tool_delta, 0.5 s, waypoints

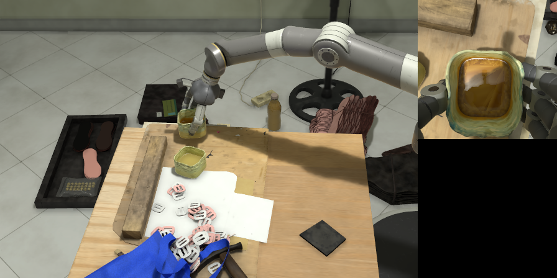R -140 1211 1523, -39 92 -1, -2 0 100, 79, tips 0 -55 176, 30 45 178, 0 47 178, -30 45 178. Camera 1289, -4 65 76, 100 7 0

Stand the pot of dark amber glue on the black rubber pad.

R474475487500500500485t500512499i500493499m500493500r500492499
